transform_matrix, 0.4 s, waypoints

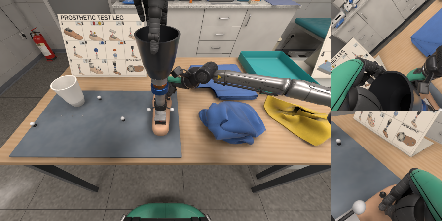R 543 17 860, -22 42 -88, 87 49 2, 0, tips 9 51 121, 18 48 125, 6 44 74, -10 41 66, -22 39 59. L 452 16 1150, 0 1 -100, -100 10 0, 94, tips 15 8 124, 21 -101 125, 4 -102 125, -12 -98 122, -28 -98 105. Base. Head 0 42. Camera 145 0 1267, 64 0 -77, 0 -100 0
right matrix: -0.442 0.871 -0.216 0.543 0.763 0.491 0.421 0.017 0.472 0.022 -0.881 0.860; gripper: 0.000; thumb: 0.009 0.051 0.121; index: 0.018 0.048 0.125; middle: 0.006 0.044 0.074; ring: -0.010 0.041 0.066; little: -0.022 0.039 0.059
left matrix: -0.097 -0.995 -0.001 0.452 -0.995 0.097 0.005 0.016 -0.005 0.002 -1.000 1.150; gripper: 0.094; thumb: 0.015 0.008 0.124; index: 0.021 -0.101 0.125; middle: 0.004 -0.102 0.125; ring: -0.012 -0.098 0.122; little: -0.028 -0.098 0.105
base: 0.000 0.000 0.000
head: 0.000 0.732

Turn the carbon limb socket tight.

right matrix: -0.436 0.871 -0.227 0.541 0.769 0.491 0.409 0.015 0.468 0.004 -0.884 0.846; thumb: 0.015 0.043 0.124; index: 0.017 0.050 0.126; little: -0.021 0.039 0.059
left matrix: -0.818 -0.575 -0.002 0.452 -0.575 0.818 0.006 0.018 -0.002 0.006 -1.000 1.149; gripper: 0.090; thumb: 0.015 0.005 0.124; index: 0.021 -0.099 0.125; middle: 0.004 -0.099 0.125; ring: -0.012 -0.100 0.121; little: -0.028 -0.100 0.105
